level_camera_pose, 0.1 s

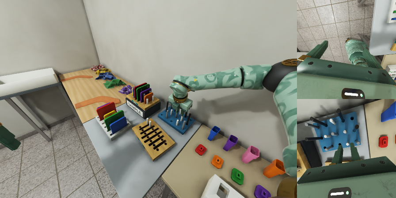R 183 396 428, 22 95 20, 68 0 -73, 24. L -411 248 121, 0 100 -1, 93 0 38, 110. Base. Head -22 35. Camera 531, 0 58 82, 100 0 0
R546599357522595520568500427024 L397562280500600499593500538110 B500500500 E500500

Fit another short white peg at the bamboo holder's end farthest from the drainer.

R546606357522595520568500427024 E499500
